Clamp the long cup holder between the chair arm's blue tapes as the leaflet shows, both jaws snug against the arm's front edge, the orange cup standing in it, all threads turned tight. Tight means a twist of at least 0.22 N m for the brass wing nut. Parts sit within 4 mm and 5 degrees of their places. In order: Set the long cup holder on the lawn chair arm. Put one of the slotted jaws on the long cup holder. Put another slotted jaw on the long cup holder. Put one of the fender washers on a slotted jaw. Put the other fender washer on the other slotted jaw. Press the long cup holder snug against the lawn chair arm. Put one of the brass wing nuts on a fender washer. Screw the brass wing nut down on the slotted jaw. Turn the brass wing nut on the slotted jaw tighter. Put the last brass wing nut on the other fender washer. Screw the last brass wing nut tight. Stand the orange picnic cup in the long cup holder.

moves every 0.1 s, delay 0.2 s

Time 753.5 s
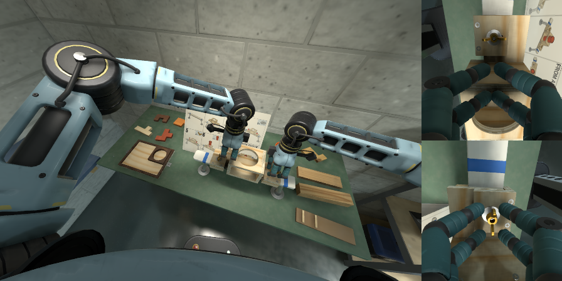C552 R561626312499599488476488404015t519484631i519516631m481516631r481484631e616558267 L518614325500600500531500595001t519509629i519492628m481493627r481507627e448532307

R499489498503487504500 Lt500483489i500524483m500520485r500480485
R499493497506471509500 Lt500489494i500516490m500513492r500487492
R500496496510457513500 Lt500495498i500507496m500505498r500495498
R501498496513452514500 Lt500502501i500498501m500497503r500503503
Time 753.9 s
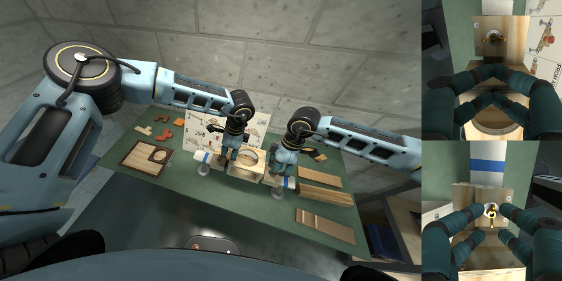C552 R561621312499599489480489403016t519484631i519516631m481516631r481484631e617557266 L518614324500600500531500595000t519505627i519496626m481495624r481505624e448533306

R502499497515450513500 Lt500504502i500494503m500494505r500506505
R501499497517450512500 Lt500504502r500506504
R501499497518450510500 Lt500501500i500498501m500497502r500503502
R501499497520452509500 Lt500486493i500519489m500515491r500485491
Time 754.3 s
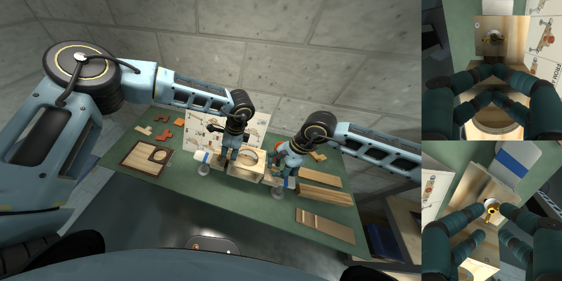C552 R561620311486599499536504407016t519484631i519516631m481516631r481484631e621557257 L518614324500600500531500595000t519508629i519493627m481494626r481507626e448532307

R501499498516464507500 Lt500474483i500535473m500528476r500471476
R500499499510480504500 Lt500474481i500536469m500532470r500468470
Lt500481487i500527478m500524480r500476480
Lt500487492i500520486m500517488r500483488
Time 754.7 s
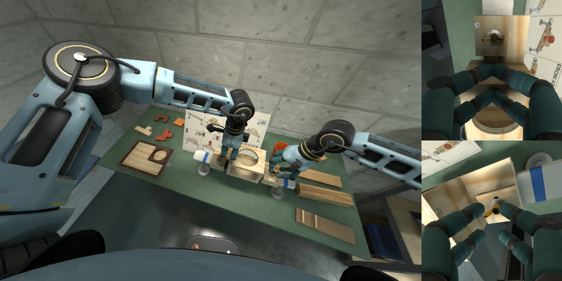C552 R562620311472596508578528444016t519484631i519516631m481516631r481484631e625557248 L517614325500600500531500595000t519505628i519495626m481495625r481505625e447533307

Lt500493496i500511493m500509495r500490495
Lt500499500i500502499m500501501r500499501
Lt500505503i500494503m500493505r500506505
Lm500494504r500506504
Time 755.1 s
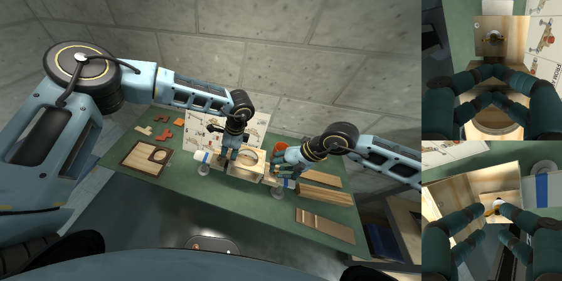C552 R562620311470595510581531450016t519484631i519516631m481516631r481484631e625557246 L517614325500600500531500595000t519506627i519495626m481495625r481506625e448533306

hold
Lt500487493i500517490m500513492r500487492
Lt500475484i500533475m500527478r500473478
Lt500471479i500538467m500533469r500467469
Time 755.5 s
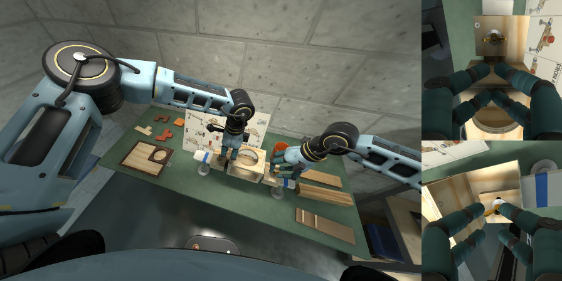C552 R562620311470595510581531450016t519484631i519516631m481516631r481484631e625557246 L518614325500600500531500595003t519510630i519490628m481493627r481507627e448532307

Rt500509499i500490499m500491499r500510499 Lt500478485i500530476m500527478r500474478
Lt500484490i500523484m500520486r500480486
Lt500490495i500515491m500513493r500488493
Lt500496499i500506497m500505499r500495499
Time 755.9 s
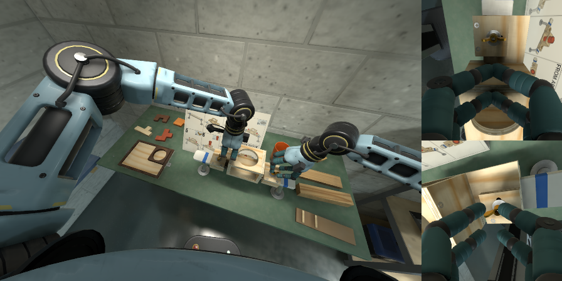C552 R562620311470595510581530450008t519488631i519513631m481512631r481488631e625557246 L517614324500600500531500595000t519505627i519496626m481495625r481505625e447533306

Lt500502502i500497502m500496503r500504503
Rr500501500 Lt500504502i500494503m500494504r500506504
hold
Lt500496497i500506496m500504498r500496498
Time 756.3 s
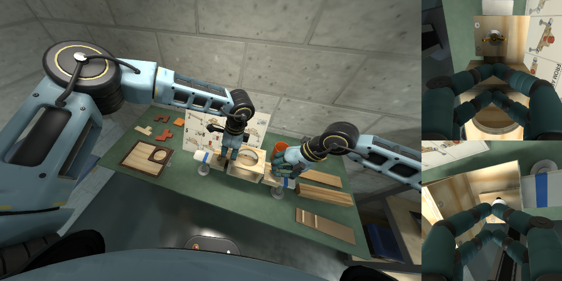C552 R562620311470595510581530450000t519493630i519507630m481508630r481493630e625557246 L518614325500600500531500595000t519507629i519494627m481494626r481507626e448533307

Lt500482489i500525483m500520486r500479486
Lt500472479i500537467m500532470r500468470
Lt500477484i500531474m500528475r500472475
Lt500484490i500523483m500521484r500479484
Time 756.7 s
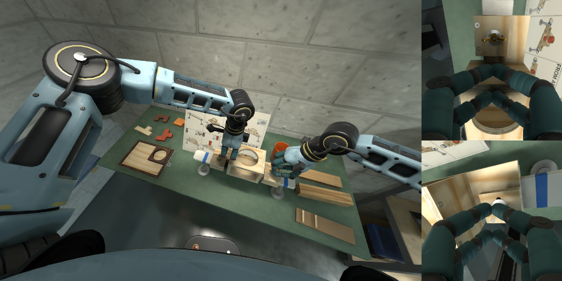C552 R562620311470595510581530450000t519493630i519507630m481508630r481493630e625557246 L517614325500600500531500595000t519506627i519495626m481495625r481505625e447533307

Lt500490495i500515491m500514492r500486492
Lt500496499i500507497m500506498r500494498
Lt500502502i500498502m500498503r500502503
Lt500504502i500494503m500494504r500506504
R499501499 Lt500503502m500494504
R500505500 Lt500498499i500502499m500500501r500499500
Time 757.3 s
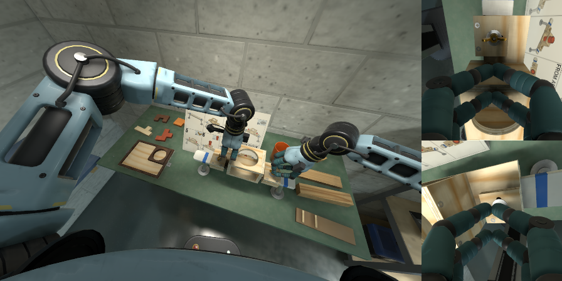C552 R562620311470595510581530450000t519493630i519507630m481508630r481493630e625557246 L517614325500600500531500595000t519507628i519495626m481494625r481506625e448533307

R500509500 Lt500484491i500522486m500517488r500482488
R500511500 Lt500473481i500536470m500530473r500469473
R499510499497509501500e499498504 Lm500530473r500470473
R499508499490530503500e499498504 Lt499482489i500525482m500523483r500477483
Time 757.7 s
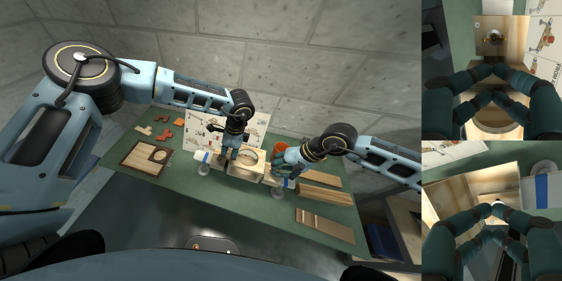C552 R562622311470595510581530450000t519493630i519507630m481508630r481493630e625557247 L518614325500600500531500595000t519506628i519494626m481494626r481506626e448533307

R499505499485549505500 Lt499488493i500517489m500516490r500485490
R499502499481560506500 Lt500494497i500509495m500508496r500492496
R499500499481563506500 Lt500501501i500500501m500500502r500500502
R499499499480563506500 Lt500505503i500493504m500493505r500506505
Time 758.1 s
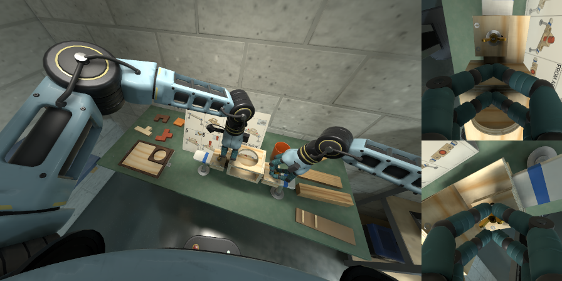C552 R562625311470595509561527426000t519493630i519507630m481508630r481493630e625557247 L517614324500600500531500595000t519505627i519496625m481495625r481505625e448533306

R499500500480563506500i500498500 Li500494503m500494504r500506504
R499500500480563506500 Lt500502501
R499500500480564506500i500496499r500501499 Lt500489494i500514492m500510494r500490494
R499501500480564506500 Lt500476486i500531478m500525481r500475481
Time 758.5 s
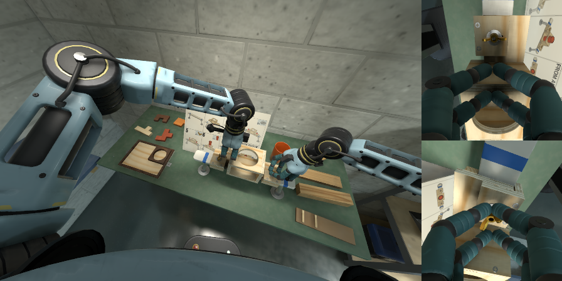C552 R562625311470595509489506401000t519493630i519507630m481508630r481494630e625558247 L518614325500600500531500595002t519510630i519491628m481493627r481507627e448533307

R499501500480563506500i500499499r500499500e500499502 Lt500471480i500539467m500533469r500467469
R500501499480563507500r500497502 Lt500479486i500530477m500526478r500474478
R500501499480563507500r500494504 Lt500485491i500523485m500519487r500481487
R500500498480564507500r500493504 Lt500491495i500514491m500512493r500488493
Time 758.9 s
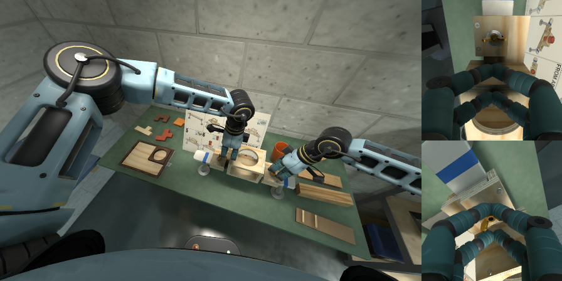C552 R562625311471595510423482439000t519492630i519506630m481509631r481496628e625558247 L518614325500600500531500595000t519505627i519495626m481495625r481505625e448533307

R499498498486543504500i500499500r500492504 Lt500497499i500506497m500504499r500496499
R499494498500500500500r500493503 Lt500503502i500496502m500495504r500505504
R499490498512460496500r500495502 Lt500504502i500494502m500494504r500506504
R499486499519438494500r500499499
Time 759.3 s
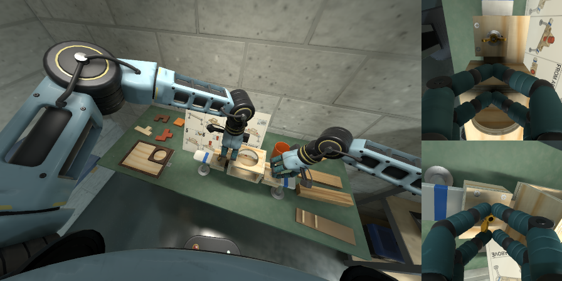C552 R562625311470595510405469511000t519492630i519507630m481508630r481492631e625558247 L518614324500600500531500595000t519506628i519495626m481495625r481505625e448533306

R499487500521432493500r500504497e500494502 Lt500497499i500504499m500501500r500499500
R499492500522432493500r500505497 Lt500483491i500524486m500518488r500482488
R499497500522432493500r500504498 Lt500472481i500537471m500531473r500469473
R498499499521431493500 Lm500530473r500470473
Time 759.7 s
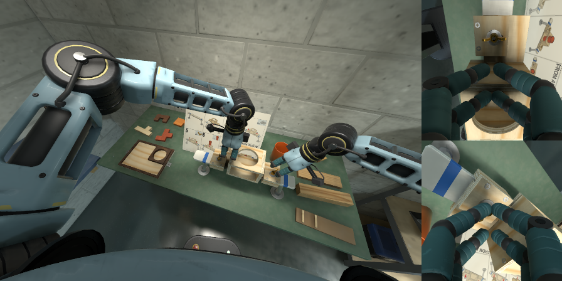C552 R562621311470595509416478451000t519492630i519507631m481507630r481489632e625557247 L518614325500600500531500595002t519509630i519491628m481493627r481507627e448533307

R498499499521431492500 Lt500481488i500526481m500523483r500477483
R498499498522431492500 Lt500487493i500518488m500516490r500485490
R499499499522432493500 Lt500494496i500510494m500508496r500492496
R499499499522432493500 Lt500500501i500501499m500500501r500500501
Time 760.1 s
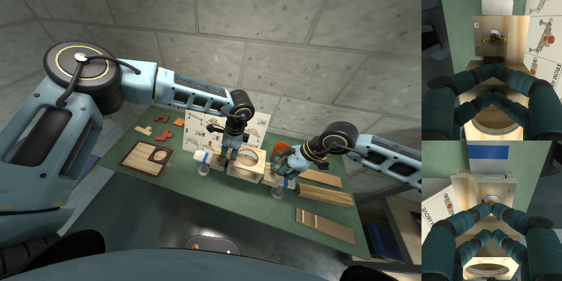C552 R562621311470595509482504402000t519492630i519507631m481507630r481492630e625557247 L517614325500600500531500595000t519505628i519496626m481495625r481505625e448533306

R499500499521432493500 Lt500504502i500494502m500493504r500506504
R499500499521431493500e500497502 Lt500504502i500494503m500494504r500506504
R499502500521431493500
R499506500522431493500 Lt500490495i500514493m500510495r500490495
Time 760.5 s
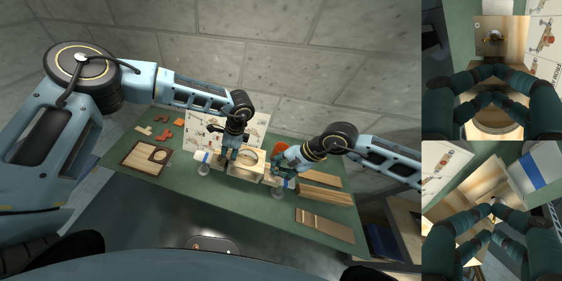C552 R562621311471595509562526426000t519492630i519507631m481507630r481492630e625557247 L518614325500600500531500595000t519507629i519494627m481494626r481507626e448533307

R499511499515453495500 Lt500477486i500531478m500525481r500475481
R499513499501497500500 Lt500471479i500539466m500533469r500467469
R499511499488538504500 Lt500478485i500530476m500526478r500474478
R499506499481561506500 Lt500484491i500523485m500519487r500481487
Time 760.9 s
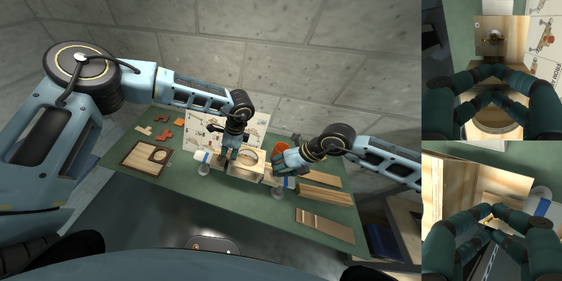C552 R562623311471595509596529500000t519492630i519507631m481507630r481492630e625557247 L518614325500600500531500595000t519505628i519495626m481495626r481506626e448533307

R499502498479568507500r500502500 Lt500490495i500514491m500512493r500488493
R499501498479569507500r500503499 Lt500497499i500506497m500504499r500496499
R499500499479569507500i500500499 Lt500503502i500496502m500495504r500505504
R499500499479569507500r500502499e499497503 Lt500504502i500494502m500494504r500506504
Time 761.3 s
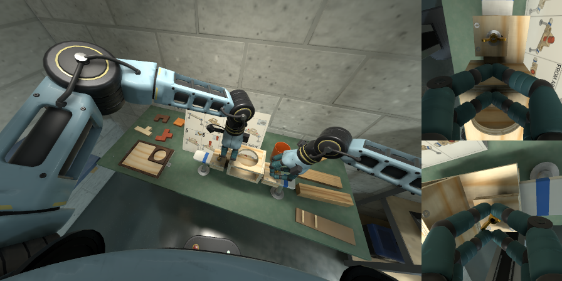C552 R562625311470595509576529443000t519492630i519506630m481507630r481492630e625558247 L517614324500600500531500595000t519505628i519495626m481495625r481505625e448533306

R499500500478569507500i500501499 Li500495502
R499500500478569507500 Lt500497498i500504498m500501500r500499500
R499500500478569507500r500501500 Lt500483490i500524486m500518488r500482488
R499500500478569507500i500498500 Lt500473481i500537470m500531473r500469473
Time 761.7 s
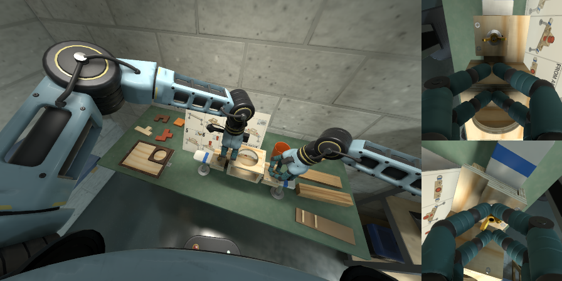C552 R562626311470595510503511401000t519492630i519507630m481508630r481494630e625558247 L518614325500600500531500595002t519509630i519491628m481493627r481507627e448533307

R499500500478568507500i500497501r500499502 Li500534472m500530473r500470473
R499500499478568507500i500496501r500497502 Lt500482489i500526481m500523483r500477483
R500501499478569507500i500497500r500495503 Lt500487493i500518488m500515490r500484490
R500501499478569506500i500499499r500494502 Lt500494497i500510494m500508496r500492496
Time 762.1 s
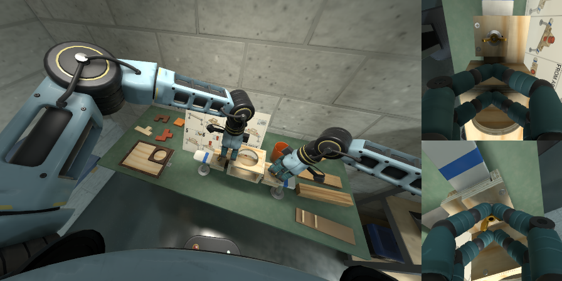C552 R562625311470595510427484433000t519493630i519507630m481509631r481496629e625558247 L518614325500600500531500595000t519505627i519496626m481496625r481505625e448533307

R500499499485547504500i500500499r500493502 Lt500500501i500501500m500500502r500500502
R499494498499503500500 Lt500504503i500494503m500494505r500507505
R499489498512462496500r500495501e501496499 Lt500504502m500494504r500506504
R499486499519439494500r500498500e501493500
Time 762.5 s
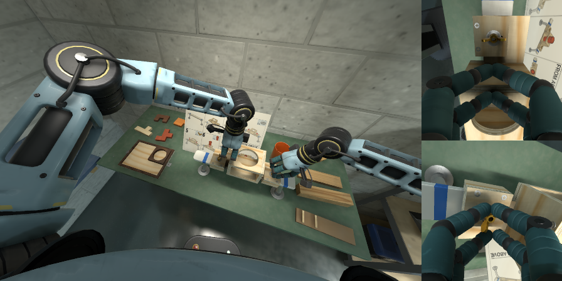C552 R562626311471595509405470510000t519492630i519507631m481508630r481493631e625559247 L518614325500600500531500595000t519506628i519495626m481495625r481506625e448533306

R499487499521432493500r500503498 Lt500490494i500514492m500509494r500490494
R498492500521431493500r500504498 Lt500477486i500531478m500525481r500475481
R499497499521431493500r500504499 Lt500471479i500538466m500533469r500467469
R499499499521431493500 Lt500478486i500530476m500526478r500474478
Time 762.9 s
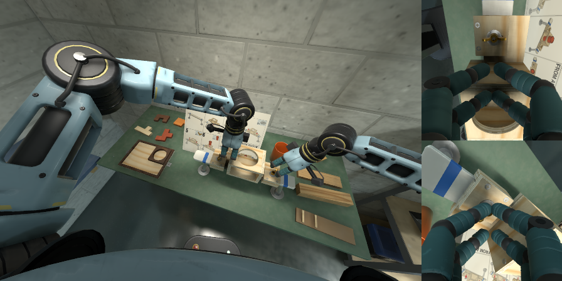C552 R562621311471595510415479451000t519492630i519507630m481507630r481489631e625557247 L518614325500600500531500595000t519508629i519492628m481493627r481508627e448533307

R499499499522431493500r500502500 Lt500484491i500522485m500519487r500481487
R498499499522431493500 Lt500490495i500514491m500512493r500488493
R498499499522432493500 Lt500497499i500506497m500504499r500496499
R498499499521432493500 Lt500503502i500496502m500495504r500505504
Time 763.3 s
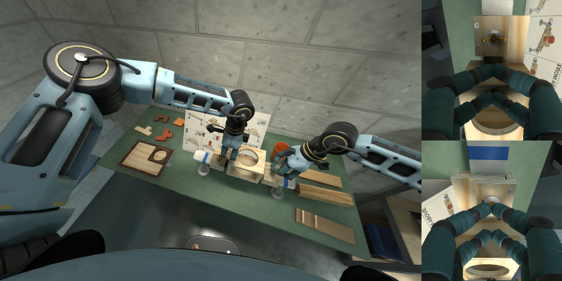C552 R562621311471595509482504402000t519492630i519507630m481507630r481492631e625557246 L517614324500600500531500595000t519505627i519496626m481496625r481505625e448533306

R499500499521432493500e501498500 Lt500504502i500494503m500494504r500506504
R499500499522431493500
R499502500522431493500 Lt500497499i500504499m500501500r500499500
R499507500522431493500 Lt500483491i500524486m500518489r500482489
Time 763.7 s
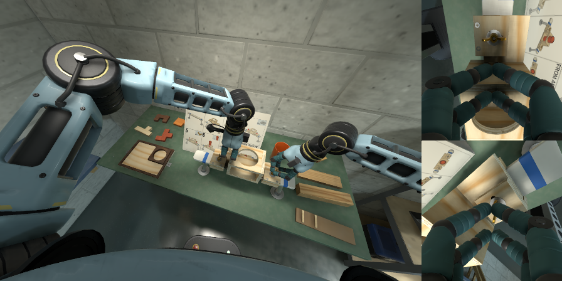C552 R562621311471595509562526426000t519492630i519507630m481507630r481493631e625557247 L518614325500600500531500595000t519508629i519493627m481494626r481507626e448533307

R499509499518442494500 Lt500472482i500537470m500530474r500469474
R499507499511464496500 Lt500475482i500534471m500530473r500470473
Lt500481488i500526480m500523482r500477482
R499500499 Lt500487492i500519487m500515490r500484490
